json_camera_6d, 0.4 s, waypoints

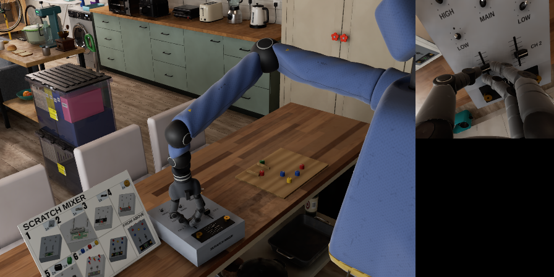R -65 290 1617, 11 87 49, 96 -23 19, 6, tips 0 -17 176, 15 19 178, -15 4 176. Base. Camera 1087, -5 -89 -45
{"arm": {"position": [-0.065, 0.290, 1.617], "rotation": [-0.271, -0.444, 0.854, 0.956, -0.225, 0.186], "gripper": 0.006, "thumb": [0.000, -0.017, 0.176], "index": [0.015, 0.019, 0.178], "middle": [-0.015, 0.004, 0.176]}, "base": [0.000, 0.000, 0.000]}

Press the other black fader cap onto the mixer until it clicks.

{"arm": {"position": [-0.064, 0.297, 1.620], "rotation": [-0.271, -0.445, 0.854, 0.956, -0.226, 0.186], "gripper": 0.000, "thumb": [0.000, 0.000, 0.168], "index": [0.015, -0.002, 0.170], "middle": [-0.015, -0.005, 0.171]}, "base": [0.000, 0.000, -0.001]}
